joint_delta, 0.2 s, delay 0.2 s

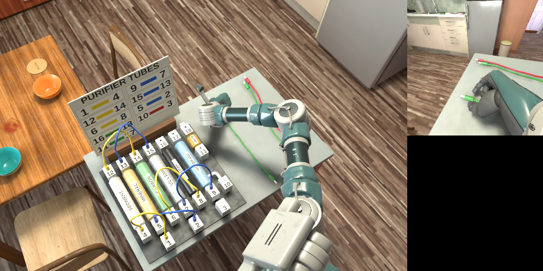R joints 68 67 -97 74 -145 72 -17, 542 -607 827, 51 -29 -81, -49 -87 0, 11, tips 15 28 124, 16 66 126, 6 43 74, -10 40 66, -22 39 60. Torso joints 690. Base. Camera 132 190 2092, 25 -43 -87, -87 -49 -1

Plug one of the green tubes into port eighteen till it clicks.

R486472500454503483506501t499501500i500500500m500500500r500500499l501500499 B500500500
